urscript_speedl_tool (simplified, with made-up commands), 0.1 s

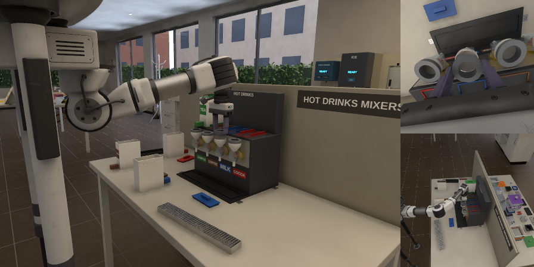R 90 239 1157, 0 100 0, -61 0 79, 55. Base. Camera 1246, 0 21 98, 100 0 0

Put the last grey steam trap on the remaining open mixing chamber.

speedl(in_tool([-0.006, -0.006, 0.015, 0.00, 0.00, 0.00]), a=5)
rq_move(152)
set_base([0.000, 0.000, 0.00])
